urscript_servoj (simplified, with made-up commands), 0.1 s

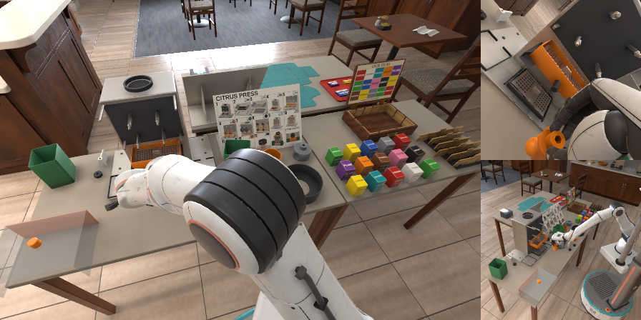R joints -72 34 98 120 -46 -81, 400 589 134, 28 -16 -95, 80 58 14, 21, tips 22 44 176, 34 87 178, 9 86 177, -14 60 80, -31 59 72. Torso joints 501. Base. Camera 15 186 827, 63 23 -74, 34 -94 0
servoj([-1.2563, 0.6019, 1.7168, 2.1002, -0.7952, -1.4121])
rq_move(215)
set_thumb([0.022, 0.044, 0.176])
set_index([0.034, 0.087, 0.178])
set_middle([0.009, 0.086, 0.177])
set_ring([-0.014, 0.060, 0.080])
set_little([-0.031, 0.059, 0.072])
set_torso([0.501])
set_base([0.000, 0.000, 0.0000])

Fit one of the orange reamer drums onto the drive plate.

servoj([-1.3073, 0.5729, 1.7911, 1.8674, -0.7888, -1.4588])
rq_move(243)
set_thumb([0.025, 0.073, 0.166])
set_index([0.031, 0.071, 0.173])
set_middle([0.008, 0.072, 0.172])
set_ring([-0.015, 0.061, 0.079])
set_little([-0.030, 0.059, 0.072])
set_base([0.000, 0.000, -0.0001])
